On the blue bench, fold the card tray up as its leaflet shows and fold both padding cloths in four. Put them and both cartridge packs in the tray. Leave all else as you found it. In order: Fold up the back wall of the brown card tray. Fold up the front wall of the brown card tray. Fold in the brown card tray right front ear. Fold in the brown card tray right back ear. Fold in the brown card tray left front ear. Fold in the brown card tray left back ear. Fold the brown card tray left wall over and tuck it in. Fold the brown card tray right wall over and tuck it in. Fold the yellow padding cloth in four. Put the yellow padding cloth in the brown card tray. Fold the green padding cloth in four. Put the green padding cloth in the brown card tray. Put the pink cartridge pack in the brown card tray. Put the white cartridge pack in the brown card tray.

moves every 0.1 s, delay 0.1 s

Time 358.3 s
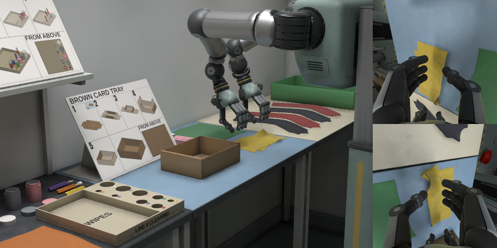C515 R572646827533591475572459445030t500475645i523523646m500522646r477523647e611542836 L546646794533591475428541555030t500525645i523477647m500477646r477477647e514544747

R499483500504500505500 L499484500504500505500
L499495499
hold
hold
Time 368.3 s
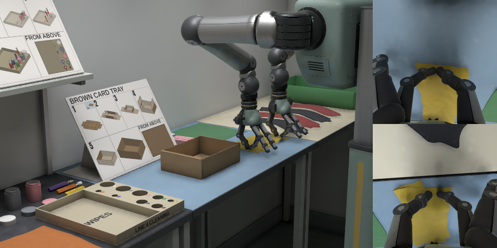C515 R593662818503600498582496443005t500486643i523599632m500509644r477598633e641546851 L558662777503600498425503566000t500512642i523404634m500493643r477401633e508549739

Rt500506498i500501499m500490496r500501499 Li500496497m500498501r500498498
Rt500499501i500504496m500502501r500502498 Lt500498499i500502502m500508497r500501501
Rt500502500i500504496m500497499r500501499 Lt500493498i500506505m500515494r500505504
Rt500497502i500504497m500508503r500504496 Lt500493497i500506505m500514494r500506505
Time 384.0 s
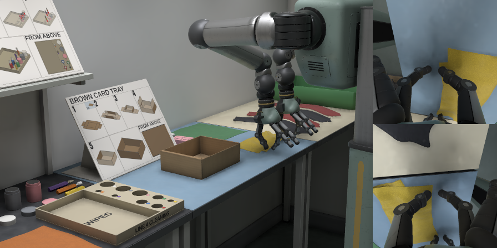C515 R601661810509599493581488443013t500484645i523602629m500515647r477602629e643546852 L576660773509599492422512561013t500516644i523397629m500486647r477398629e514553746

R500503499
hold
L500501498500500499500t500501501
Rt500498501
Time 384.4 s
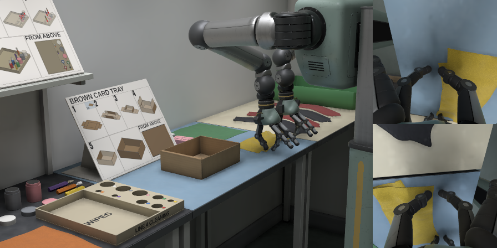C515 R601661810509599493582489443012t500485644i523602629m500515647r477602629e642547852 L576661773509599493422512561012t500516644i523397629m500486647r477398629e514554746

hold
Lt500501502
Lt500502502
Rt500497502 L500502498
hold
L499503496
L499503495t500503501
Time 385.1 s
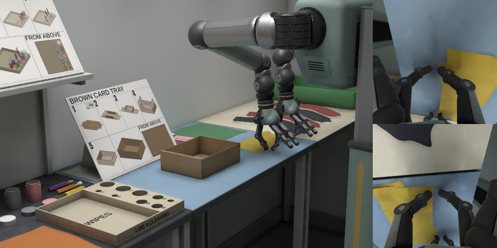C515 R601661810509599493582489443012t500485645i523602629m500515647r477602629e642547852 L576661773510599493422512561011t500515645i523397629m500486647r477398629e514554746

Rt500496502 L498502494
L497502493
R501502499 L497502494t500504502
R502502500 L497502494e498498498
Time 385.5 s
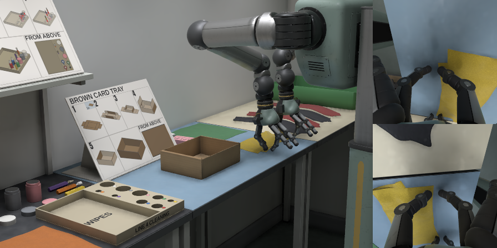C515 R601661810509599493582489443012t500485645i523602629m500515647r477602629e642547852 L575661772510599493422512561011t500514645i523397629m500486647r477398629e513554745

L497502494t500505502
R502503500 L498502494
R502503501t500495501 L498502495
L497502495t500505502
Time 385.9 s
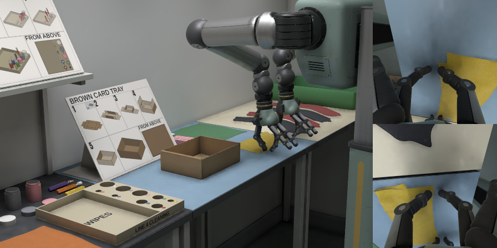C515 R601661810508599493582489443012t500485645i523602629m500515647r477602629e643547852 L575661770510599493422512561012t500515645i523397629m500486647r477398629e512553744

R503502501 L497503495
R503502501 L497503495t500506502
Rt500495502 L498502495
hold
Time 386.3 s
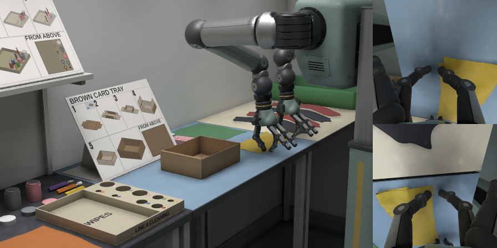C515 R602661811509599493582489443013t500484644i523602629m500515647r477602629e643547852 L574661769510599493422512561012t500515645i523397629m500486647r477398629e511553743

Lt500506501
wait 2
L498502497
L497502496t500505502
L497502496
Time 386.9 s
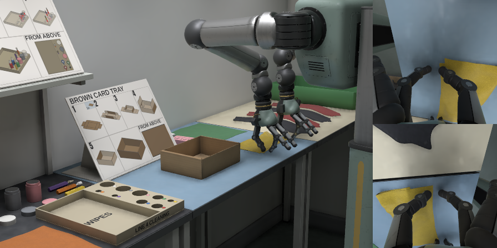C515 R602661811509599493582489443013t500484645i523602629m500515647r477602629e643547852 L573661768510599493422512561013t500517644i523397629m500486647r477398629e511553742

L497502496
L498502495t500504502
L498502495
L497502495
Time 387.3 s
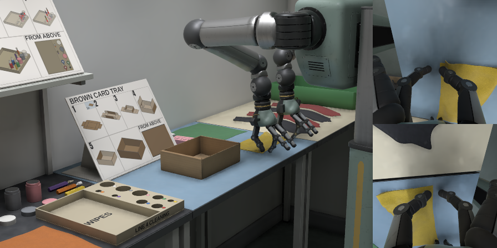C515 R602661811509599493582489443013t500484645i523602629m500515647r477602629e643547852 L572661767510599493422512561014t500518645i523397629m500486647r477398629e510553741

L497502495t500503502
Rt500495503
Lt500502502
hold
Lt500502501
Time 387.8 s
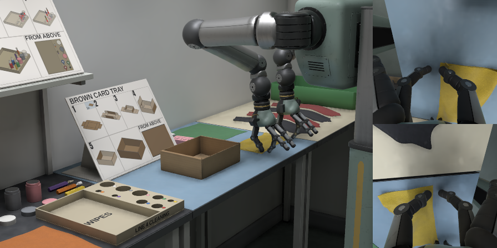C515 R602661811509599493582489443013t500484645i523602629m500515647r477602629e643547852 L572661766510599493422512561014t500517646i523397629m500486647r477398629e509553740

hold
R501500500 L500500497
R502495500t500494502e499493500 L500495497
R503487500t500495501 L501487497
R503479500t500499500 L502479498t500499499
R505475499t500503498 L503475497t500498499
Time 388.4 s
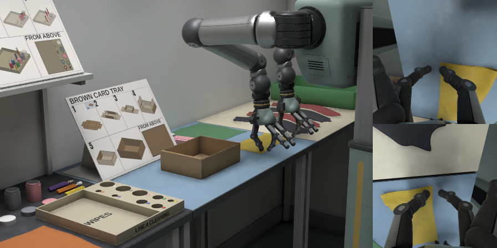C515 R602659811509599493582489443017t500480647i523602629m500515647r477602629e644544852 L572658766510599493422512561015t500518646i523397629m500486647r477398629e509551740

R505475499t500504498 L503476497
R502485499 L502486498
L500495499
R500500500
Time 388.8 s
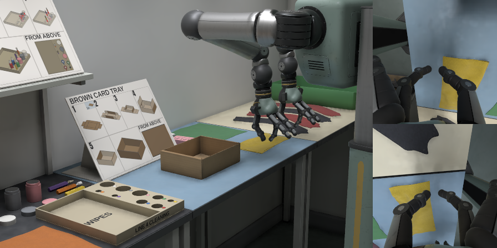C515 R604649811509599493582489443015t500482645i523602629m500515647r477602629e648539853 L573649765510599493422512561014t500517645i523397629m500486647r477398629e508545739

hold
Rt500501500
Lt500508503i500504504m500491503r500504504
Lt500527506i500513510m500473505r500513510
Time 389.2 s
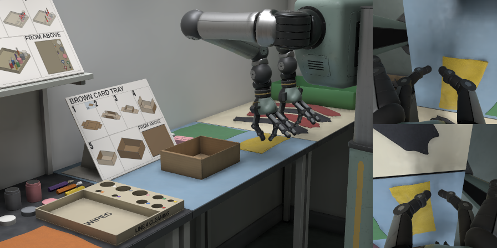C515 R604650812509599493582488443014t500483645i523602629m500515647r477602629e648539853 L572649765510599493422512561013t500517645i523397629m500486647r477398629e508545739

Lt500546503i500522514m500459503r500522514
Lt500551497i500524514m500451497r500522513
Lt500538494i500517509m500464495r500517509
Lt500523494m500479495
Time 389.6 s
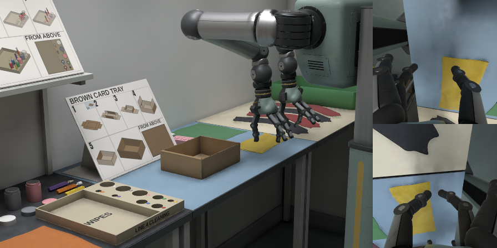C515 R604650812509599493582488443013t500484645i523602629m500515647r477602629e648539853 L572649765510599493422512561089t500554651i523417642m500447652r477417642e508545739

Lt500510496r500505502
hold
R500498500 L500499500t500500499i500503500m500501500r500503500
R498494508 L500499502501506501500t500498501
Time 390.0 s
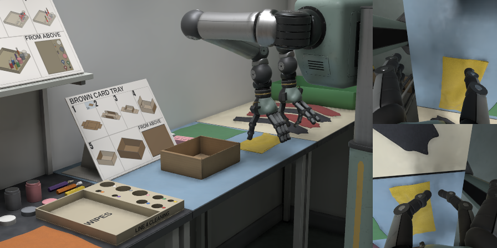C515 R604650812509599493582488443013t500484645i523602629m500515647r477602629e648539853 L573649765510599493422512561126t500574645i523425647m500427647r477426647e508545739

R497489517501501502500 L500498505503512501500t500491503i500505501m500505501r500505501
R496487521502501502500 L500497507503515500500t500498500i500501500m500502500r500502500
R497487521502501502500 L500497506503515500500t500498499i500504500m500503500r500504500
R496486521502501502500 L499498506503515500500t500500498m500503499r500504499
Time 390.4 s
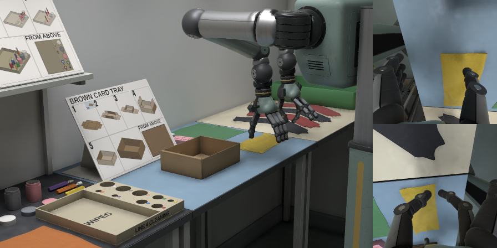C515 R602646818507600494581491442013t500484645i523602629m500515647r477602629e652536853 L572649767508599494431510572121t500569647i523429647m500431647r477430647e509544741

R496486521502501502500 L499498506503515501500t500498498i500503499m500503499e503494504
R495487520502501502500e509491499 L500498506503514501500t500497499i500503499m500503499r500504499e504492506
R496487520502501502500e508490499 L500498506503514500500t500497500i500504500m500504500r500504500
R496487519502501502500 L500498507503515500500t500497500i500505500m500505500r500504500
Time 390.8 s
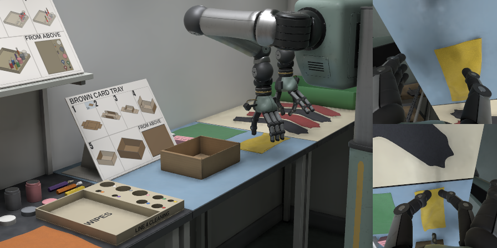C515 R600640828504600497581495441013t500484645i523602629m500515647r477602629e657532853 L572648771506600497449506586115t500568645i523434647m500434647r477435646e511541742

R496489517502502502500 L500499507503514500500t500497500i500505500m500505500r500504500
R495490516502502502500 L500499509503514500500t500496500i500505500m500505500r500504500
R494491515502501502500 L500500509503515500500i500505500m500505500r500505500
R493492514 L500500509502514501500t500497500i500504500
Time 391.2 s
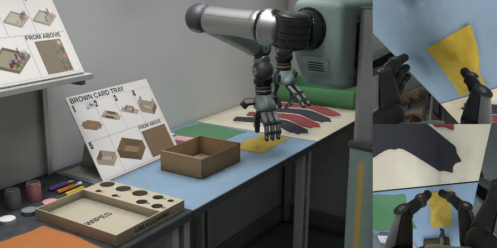C515 R598636836501600499579499439013t500484645i523602629m500515647r477602629e661530853 L572648775506600500470502595106t500564645i523440647m500440647r477440646e512539744

R492493513 L500500509501514501500t500497500i500505500m500504500r500504500
R490493513 L501501509500514501500t500496500
R489494513 L501502510500513501500t500496500i500504500m500504500r500504500
R488494512 L501502511500514501500t500496500
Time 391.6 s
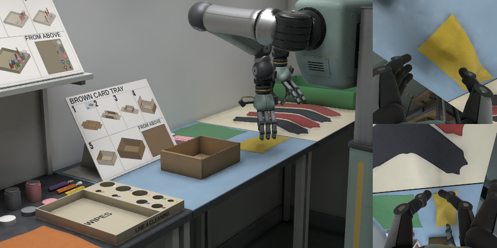C515 R594633843500600500579500439013t500484645i523602629m500515647r477602629e660528853 L572648779504600500491500600098t500561645i523445647m500445647r477444646e515538746

R487495512 L501503511500514500500t500496499i500504500m500504500r500504500
R487496510 L501503512501514500500t500496499
R488496509e487497498 L502503512501514501500t500496500i500504500m500504500r500504500
R489496509e488496498 L502503512501514501500t500496500
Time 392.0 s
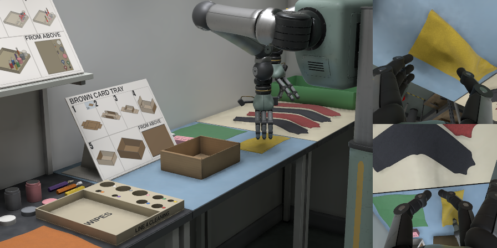C515 R589631849500600500579500439013t500484645i523602629m500515647r477602629e656528852 L572649785503600500513500599089t500556645i523449647m500449646r477448646e518538750

R489496509 L502503512500514501500t500496500i500504500m500504500r500504500
R489496509 L501503512500513501500t500496500
R488496509 L501502512501513501500t500496500i500504500m500504500r500504500
R488496509 L502502512501514500500t500496500e511496508
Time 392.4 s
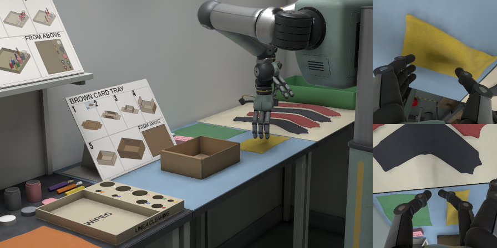C515 R584630853500600500579500439013t500484645i523602629m500515647r477602629e651526851 L573651791501600499533500594082t500552645i523453647m500452646r477452646e523538754

R488496508 L502503512501514500500t500496500i500504500m500504500r500504500
R489496509 L501502512501514501500t500496500
R490496508 L501502511500513501500t500496500
R494498504 L501501507500508501500t500499500
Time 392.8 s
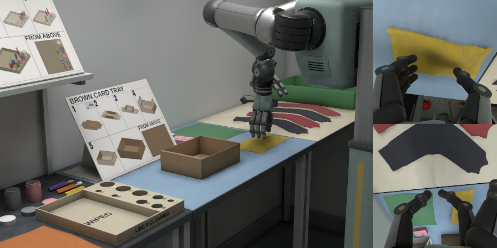C515 R578628858500600500579500439013t500484645i523602629m500515647r477602629e646526850 L574652797500600500553500585074t500548645i523456646m500456646r477456646e528536758

Lt500493500i500505500m500505500r500505500
Lt500499500i500501500m500501500r500501500
R500498498 Lt500499500i500499500m500499500
Lm500498500
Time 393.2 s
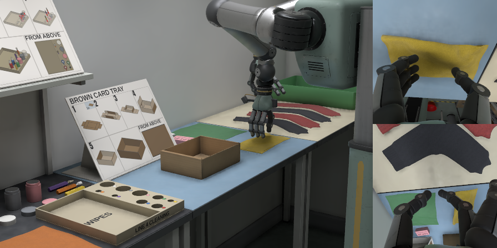C515 R577628860500600500579500439013t500484645i523602629m500515647r477602629e645527850 L574653799499600500559500581067t500544645i523459647m500459646r477459646e530536759

hold
L500501498
L501509498
L501516498499500501500
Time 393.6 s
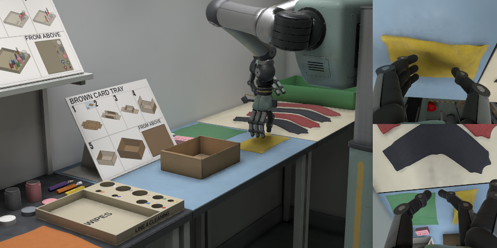C515 R577628860500600500579500439013t500484645i523602629m500515647r477602629e645526850 L574653799499600500559500581069t500545645i523457647m500457646r477458646e530536759

L501515499
L500510499
L500507499500500500500
L500506499
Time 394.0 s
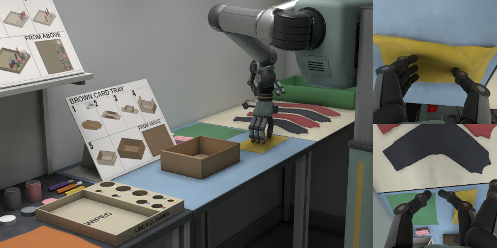C515 R577628860500600500579500439013t500484645i523602629m500515647r477602629e645526850 L574659799499600499559502581069t500545645i523457647m500457646r477458646e531541761

L500505498
L500504498
hold
hold
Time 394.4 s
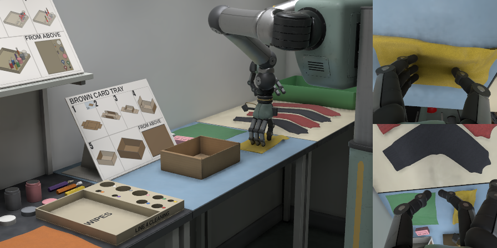C515 R577628859500600500579500439013t500484645i523602629m500515647r477602629e645526850 L574661799499600499559501581069t500544645i523457646m500457646r477458646e532542761

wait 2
Lt500500501
hold
L500502498500500500500
Lt500499500i500502500m500501500r500501500
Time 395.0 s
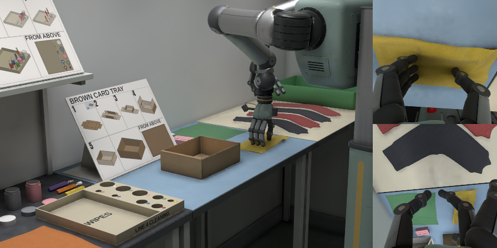C515 R577628859500600500579500439013t500484645i523602629m500515647r477602629e645527850 L574661799499600500559501581069t500544645i523457646m500457646r477458646e531543761

Lt500496500m500502500r500502500
Lt500492499i500504500m500504500r500504500
Lt500489499i500506500m500506500r500506500
Lt500488499i500507500m500507500r500507500
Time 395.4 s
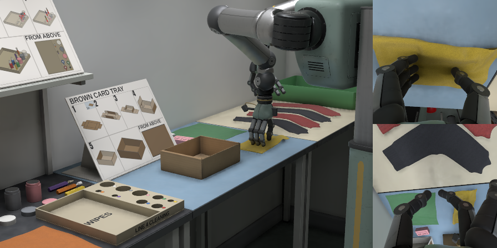C515 R577628860500600500579500439013t500484645i523602629m500515647r477602629e645527850 L574661799500600500559500581067t500543645i523458646m500458646r477459646e531543761

Lt500488499i500507500m500507500r500507500
Lt500492500
Lt500498500i500503500m500503500r500502500
Lt500504501i500499500m500499500r500498500
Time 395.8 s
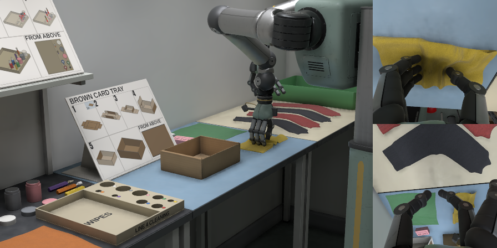C515 R577628860500600500579500439013t500484645i523602629m500515647r477602629e645527850 L574661799499600500559501581048t500531644i523465646m500465646r477466646e531543761

Lt500508501i500497500m500497500r500496500
Lt500509501
Lt500509501m500497500r500497500
Lt500509502i500498501m500497501r500497501
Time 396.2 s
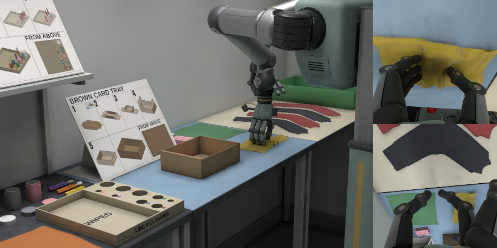C515 R577628860500600500579500439013t500484645i523602629m500515647r477602629e645527850 L574661799499600500559501581052t500534644i523464646m500464646r477464646e531543761

hold
Lt500503501i500501500m500501500r500501500
Lt500496500
Lt500490498i500505499m500505499r500505499
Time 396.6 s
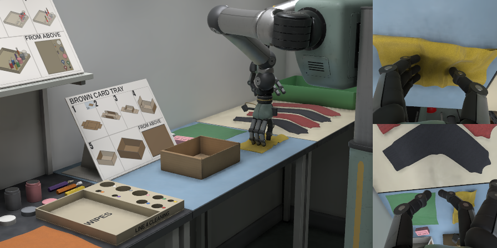C515 R577628859500600500579500439013t500484645i523602629m500515647r477602629e645527850 L574661799500600500559500581059t500539645i523463647m500462647r477462647e531542761

Lt500484497i500507499m500507499r500507499
Lt500482496i500509499m500509499r500509499
Li500508499m500508499r500508499
Lt500494500i500506500m500506500r500506500
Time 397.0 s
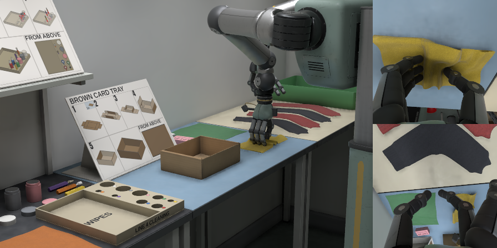C515 R577628860500600500579500439013t500484645i523602629m500515647r477602629e645527850 L574662799499600500559501581037t500525642i523469645m500469645r477469645e531543761

Lt500499501
Lt500501502r500502501
Lt500502502
Lt500503502m500500501
Lt500507502i500498501m500498501r500498501
Lt500511502i500495501m500495501r500495501
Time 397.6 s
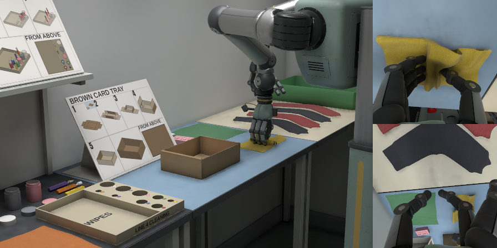C515 R577628860500600500579500439013t500484645i523602629m500515647r477602629e645526850 L574662799499600499559501581030t500522643i523474646m500473646r477473646e531543761

Lt500512502i500495501m500495501
Lt500512501i500495500m500495500r500495500
Lt500511501i500496500m500495500r500495500
Lt500510501i500496500
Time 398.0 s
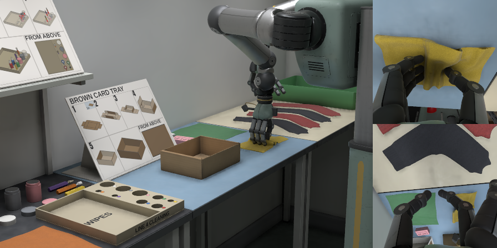C515 R577628860500600500579500439013t500484645i523602629m500515647r477602629e645527850 L574661799499600500559501581043t500530644i523469646m500469646r477469646e531543761

hold
Lt500500501i500500501m500501500r500501500
Lt500490499i500505500m500505500r500505500
Lt500481496i500510499m500510499r500510499
Lt500475492i500514497m500513497r500513497
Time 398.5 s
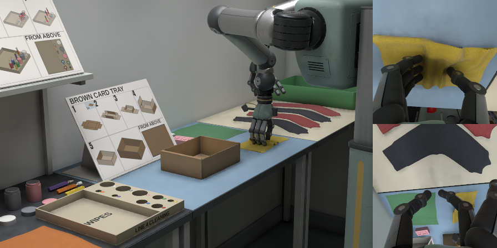C515 R577628860500600500579500439013t500484645i523602629m500515647r477602629e645527850 L574661799499600500559500581047t500533644i523467647m500468646r477468646e531543761

Lt500479493i500513497m500512497r500512497
Lt500490498i500508499m500508499r500508499
Lt500500502i500503501m500503501r500503501
Lt500504503i500500501
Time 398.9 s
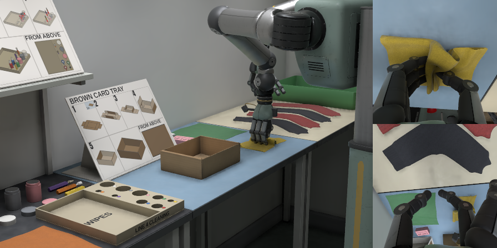C515 R577628860500600500579500439013t500484645i523602629m500515647r477602629e645527850 L574662799499600499559501581011t500510638i523481644m500481644r477481644e531543761

Lt500509504i500496502m500496502r500496502
Lt500514505i500493502m500493502r500493502
Lt500514504i500492502m500492502r500492502
Lt500512503i500492502m500492502r500492502
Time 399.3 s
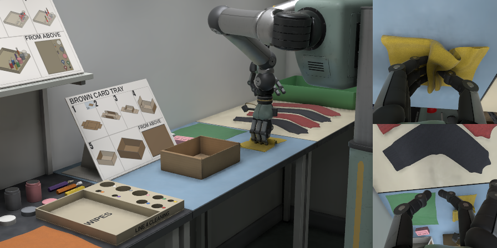C515 R577628860500600500579500439013t500484645i523602629m500515647r477602629e645526850 L574662799499600499559501581019t500517642i523480645m500480645r477480645e531543761

Lt500511502i500494501m500493501r500493501
Lt500510502i500495501
Lt500509501r500496500
Lt500500501i500501500m500501500r500501500
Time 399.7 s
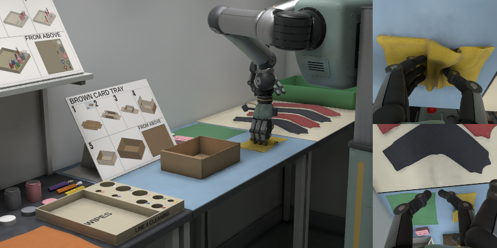C515 R577628859500600500579500439013t500484645i523602629m500515647r477602629e645527850 L574661799499600500559501581036t500526644i523473647m500473647r477473647e531543761

Lt500492499i500505499m500505499r500505499
Lt500485496i500509498m500509498r500509498
Lt500480493i500511497m500511497r500511497
Lt500482494i500510498m500510498r500510498
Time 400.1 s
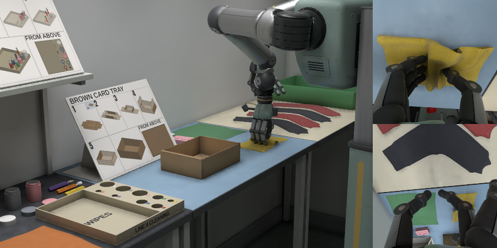C515 R577628860500600500579500439013t500484645i523602629m500515647r477602629e645527850 L574661799499600500559501581029t500523644i523476646m500476646r477476646e531543761

Lt500491497i500506499m500506499
Lt500499502i500502501m500502501r500503501
Lt500504503
Lt500505504r500499502
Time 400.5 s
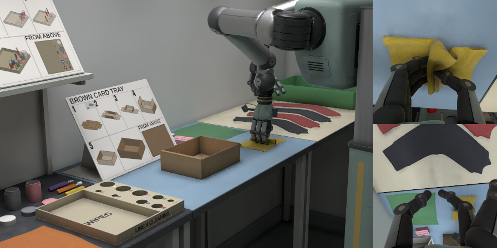C515 R577628860500600500579500439013t500484645i523602629m500515647r477602629e645527850 L574662799499600499559501581006t500509640i523485644m500485644r477485644e531543761

Lt500505503i500499501m500499501
hold
L500501499t500503502i500499501m500499501
Lt500503502
Lt500500501i500501501m500501501r500500501
Lt500497499i500502500m500502500r500502500
Lt500494498i500504499m500505499r500504499
Lt500492497i500505499m500505499r500505499
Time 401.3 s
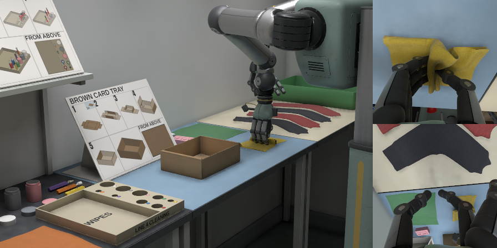C515 R577628860500600500579500439013t500484645i523602629m500515647r477602629e645527850 L574662799499600499559501581010t500512643i523485646m500485646r477485646e531543761

L500501499i500505499m500505499r500505499
Lt500495498
Lt500495498i500503499m500504499r500503499
hold
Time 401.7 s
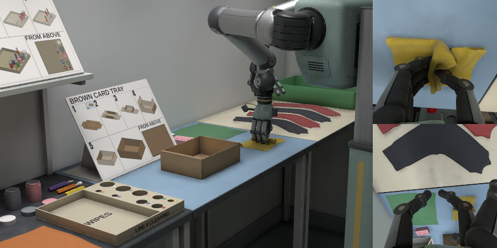C515 R577628860500600500579500439013t500484645i523602629m500515647r477602629e645527850 L574662799499600499559501581002t500508642i523490645m500488645r477490645e531543761

Li500502500
hold
hold
Lt500494498
Lm500505499r500503500
hold
Li500502499
Li500503499
Lm500506499r500503499
Lt500493497
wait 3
L500498498
L500495498
L500493499
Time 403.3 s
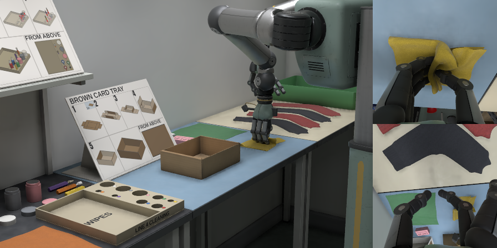C515 R577628860500600500579500439013t500484645i523602629m500515647r477602629e645527850 L574661799499600499559501581002t500508642i523492645m500488646r477491645e531542761

L500491499r500503499
L500488499
L500485499
L500484499i500502500m500507498
